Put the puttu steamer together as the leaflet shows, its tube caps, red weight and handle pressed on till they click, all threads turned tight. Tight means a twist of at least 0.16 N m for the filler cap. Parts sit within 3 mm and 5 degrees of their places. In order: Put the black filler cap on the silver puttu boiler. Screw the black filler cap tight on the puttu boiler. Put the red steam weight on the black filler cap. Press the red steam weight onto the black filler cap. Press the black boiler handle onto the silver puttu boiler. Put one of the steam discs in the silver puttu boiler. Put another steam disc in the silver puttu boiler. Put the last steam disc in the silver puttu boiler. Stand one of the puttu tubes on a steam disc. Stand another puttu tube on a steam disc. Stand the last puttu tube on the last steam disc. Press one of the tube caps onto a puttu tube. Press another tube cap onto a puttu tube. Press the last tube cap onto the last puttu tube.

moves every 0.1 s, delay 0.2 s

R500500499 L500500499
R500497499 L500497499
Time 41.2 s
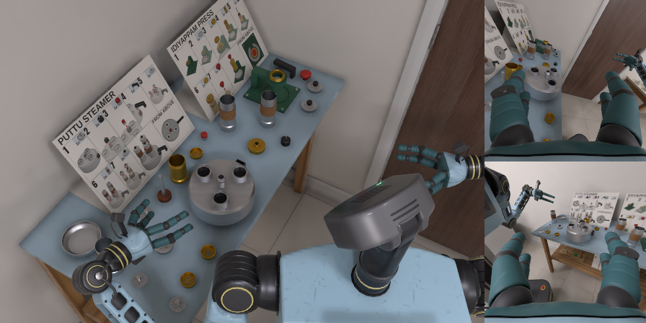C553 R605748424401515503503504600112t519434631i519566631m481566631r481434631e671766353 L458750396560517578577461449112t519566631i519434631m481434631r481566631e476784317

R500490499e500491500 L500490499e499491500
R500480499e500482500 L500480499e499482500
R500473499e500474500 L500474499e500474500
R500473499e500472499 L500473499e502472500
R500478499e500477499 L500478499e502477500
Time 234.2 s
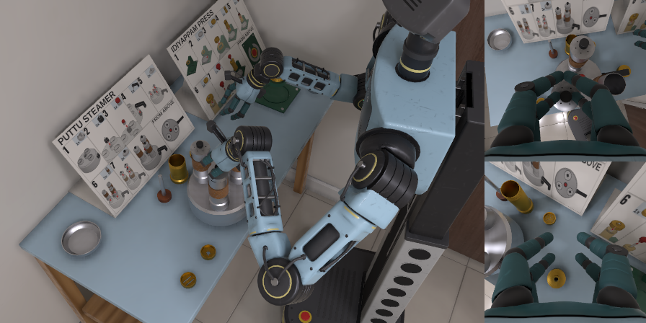C553 R493780512443582500499500600033t519475631i519525631m481524631r481476631e598757505 L485754439457582538567500574000t519504631i519491630m481485631r481517631e525734347

L501511500
L501510500
L501508499
hold
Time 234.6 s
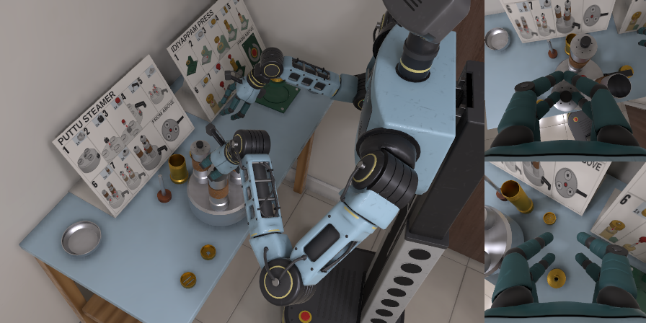C553 R493780512443582500499500600033t519475631i519525631m481524631r481476631e598757505 L484758439457582538567500574000t519504631i519491630m481485631r481517631e526735347

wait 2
L501501500
L501503500
L501506500
L501508500
L501510500
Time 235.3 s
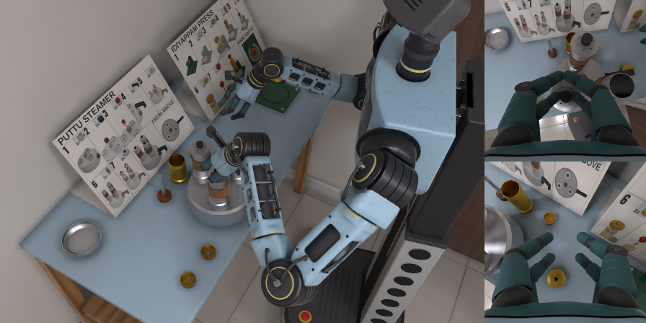C553 R493780512443582500499500600033t519475631i519525631m481524631r481476631e598757505 L484759439457582538567500574000t519504631i519491630m481485631r481517631e527735347

hold
L500511499m500504499
hold
hold
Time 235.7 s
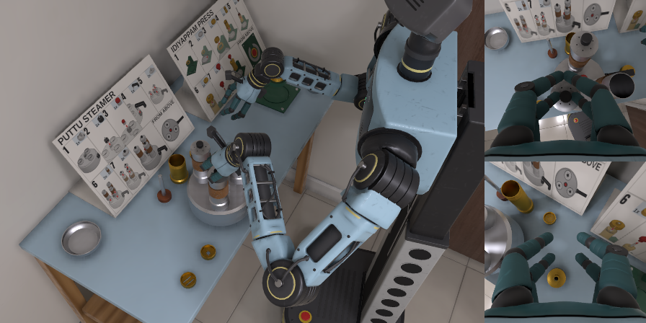C553 R494780512443582500499500600033t519475631i519525631m481524631r481476631e598757505 L484759439457581539567500574000t519504631i519491630m481485630r481517630e527735347

L501510499
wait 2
L500499499
hold
L501498499t500503500i500499500m500502500r500499500
Lt500513500i500491500m500496500r500502500
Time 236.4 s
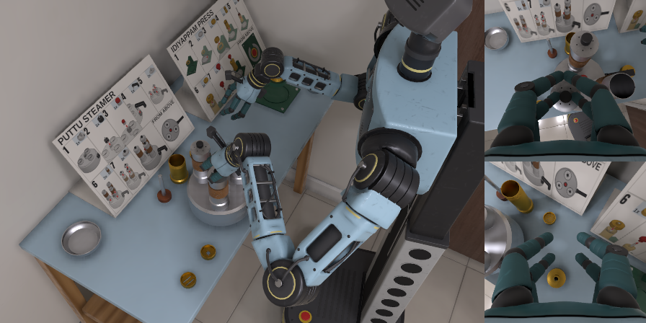C553 R494780512443582500499500600033t519475631i519525631m481524631r481476631e597757505 L484759439457582538567500574000t519504631i519491630m481485630r481517630e527735347

Lt500518501i500487501m500493501r500504501
Li500488501m500493501r500504501
Lt500508500
Lr500502500
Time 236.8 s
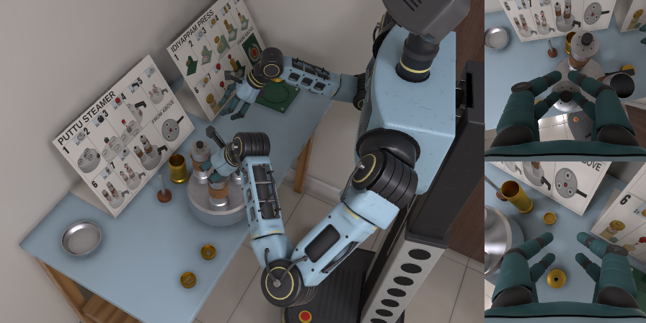C553 R493780512443582500499500600033t519475631i519525631m481524631r481476631e598757505 L484759439457582538567500574019t519518631i519482631m481481631r481520631e527735347

Lm500499500
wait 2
R508500506500502500500 L500490499
R516500513500505500500 L500481496500499500500
R528500523500509500500 L497472484500496500500
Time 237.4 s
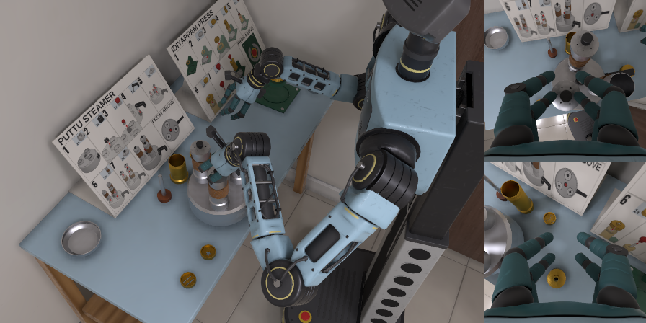C553 R493780512443582500499500600033t519475631i519525631m481524631r481476631e598757505 L484759439457582538567500574029t519523631i519478631m481478631r481522631e527735347

R538501532500513500500 L494470470500493500500t500506500i500494500m500494500r500506500
R546501539500516500500 L489480455499490500500t500511500i500489500m500489500r500511500
R550502543500519500500 L487493445499488499500e515479460
R552503544500521500500 L485509439499487499500
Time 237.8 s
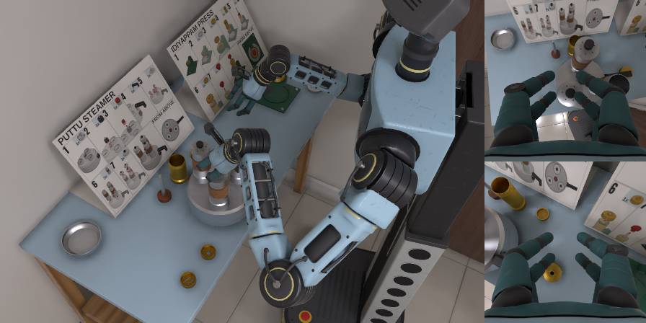C553 R502780519443582505509500600033t519475631i519525631m481524631r481476631e607757504 L483751434456582537564500577034t519525631i519475631m481476631r481525631e526732343

R553505545501522500500 L485519438499486499500t500502500
R554506546501523500500 L485528439499486499500
R554507547501524499500e534492485 L485532442499486499500
R554507547501525499500e529492484 L487535446499487499500
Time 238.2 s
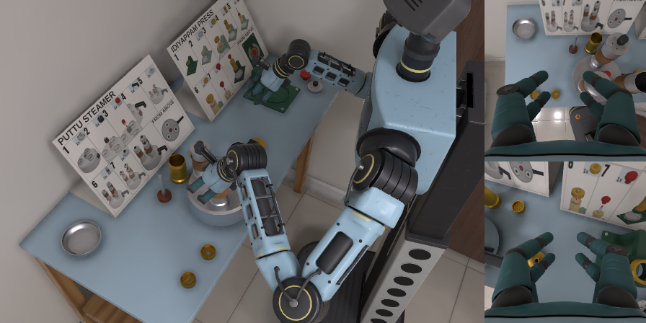C553 R518781533445582516530501596033t519475631i519525631m481524631r481476631e620755501 L478754415452583530552499585050t519533631i519467631m481468631r481533631e534724329

R554508547501525500500e525493484 L488536451499488500500
R553510546500525500500e521494482 L491532461499491500500
R553512546500525500500e517494483 L494526471
R553514546500525500500e513495484 L497517483
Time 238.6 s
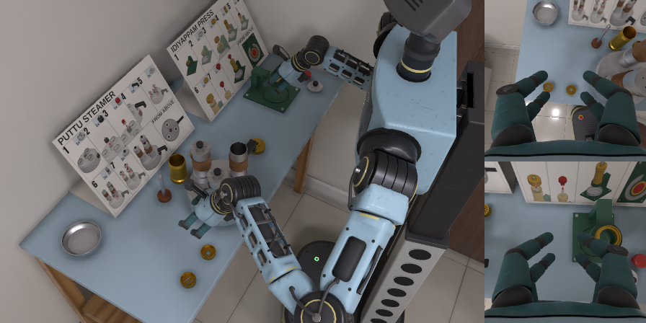C553 R534784547451582530553500585033t519475631i519525631m481524631r481476631e629753496 L473765399449583523540499592050t519533631i519467631m481467631r481533631e541718320

R553516546501524499500e510496487
R552520545501523499500e507497489
R551523544501522499500
R548527541500520500500
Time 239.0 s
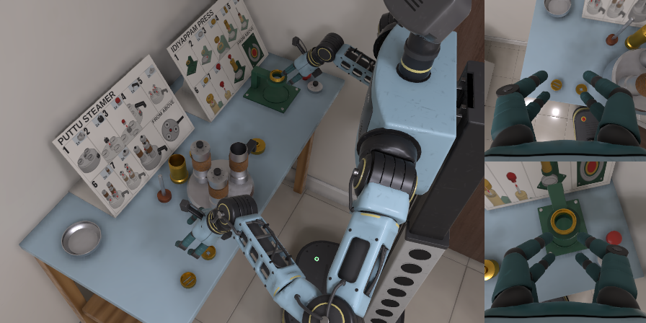C553 R550788562460582541573501569033t519475631i519525631m481524631r481476631e632751492 L472770393449583521537500593050t519533631i519467631m481467631r481533631e542716319

R544529537500518500500
R535528530500514500500
R526524522
R516517513501505500500
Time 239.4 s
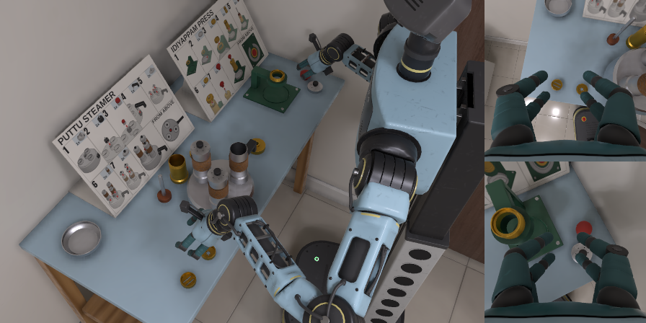C553 R565796574469582548585501553033t519475631i519525631m481524631r481476631e632751490 L472770393449583520537500593050t519533631i519467631m481467631r481533631e542716319

hold
hold
R502501500500501500500
hold
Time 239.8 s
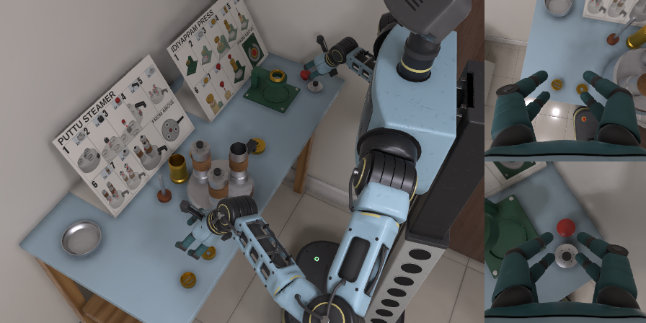C553 R570801578472582551588501548033t519475631i519525631m481524631r481476631e632751490 L472770393449583520537500593050t519533631i519467631m481467631r481533631e542716319

hold
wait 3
R500500499
hold
hold
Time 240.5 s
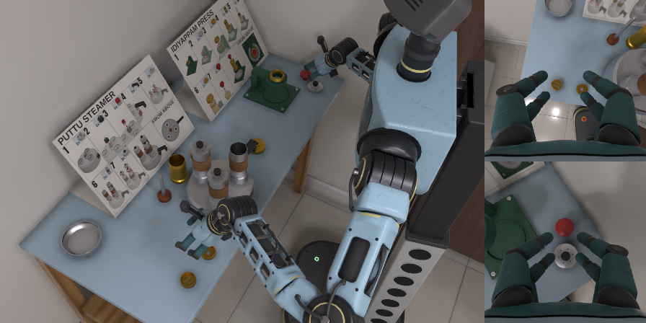C553 R570801578473582551588501547033t519475631i519525631m481524631r481476631e632751490 L472770393449583520537500593050t519533631i519467631m481467631r481533631e542716319

hold
hold
R501507501
R501514501
R501520501500500499500e498501502
